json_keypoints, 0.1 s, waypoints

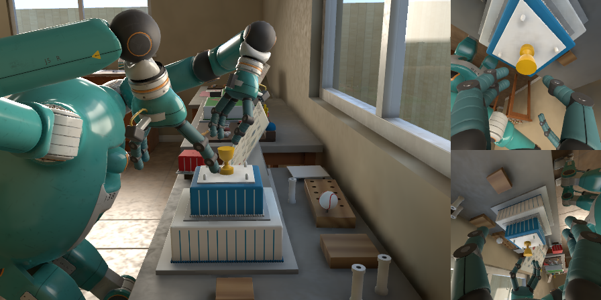R 369 -368 272, 15 40 -90, -94 34 0, 126, tips 0 -72 146, 12 71 147, -12 71 147. L 455 -139 269, -33 -22 -92, 59 -81 -2, 55, tips 0 37 145, 12 -36 147, -12 -35 147. Base. Camera 474 -1049 474, -2 97 -26, 100 2 -2
{"right": {"points": [351.3, -416.2, 380.3, 437.8, -392.8, 272.1, 300.3, -343.4, 271.6], "thumb": [0.0, -72.5, 145.5], "index": [11.5, 71.1, 146.5], "middle": [-11.5, 70.8, 146.9]}, "left": {"points": [494.5, -112.8, 378.7, 476.8, -169.7, 268.0, 432.6, -109.0, 269.3], "thumb": [0.0, 36.7, 145.5], "index": [11.5, -35.7, 146.5], "middle": [-11.5, -35.3, 147.1]}, "base": [0.0, 0.0, 0.000]}

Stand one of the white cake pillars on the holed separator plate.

{"right": {"points": [352.3, -416.4, 380.6, 438.8, -392.9, 272.4, 301.3, -343.5, 271.8], "thumb": [0.0, -72.6, 145.5], "index": [11.5, 71.0, 146.6], "middle": [-11.5, 71.2, 146.7]}, "left": {"points": [484.3, -73.7, 378.9, 463.3, -126.2, 268.3, 425.8, -74.7, 269.4], "thumb": [0.0, 30.3, 145.5], "index": [11.5, -29.4, 146.6], "middle": [-11.5, -29.0, 146.7]}, "base": [0.2, 0.0, 0.000]}
